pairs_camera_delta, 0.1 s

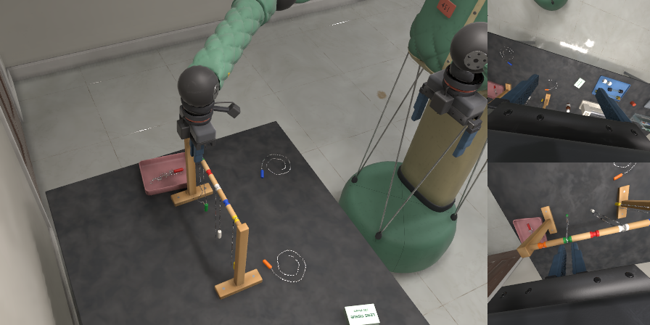R -115 -20 1201, -9 69 72, 44 68 -59, 12. L 403 -63 1024, -4 67 74, 50 65 -56, 110. Camera 1145, 4 -67 -74

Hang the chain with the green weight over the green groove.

R: position x=+1 y=-2 z=-1 | L: position x=+0 y=+0 z=+0 rotation rx=-0.1 ry=+0.0 rz=+0.0
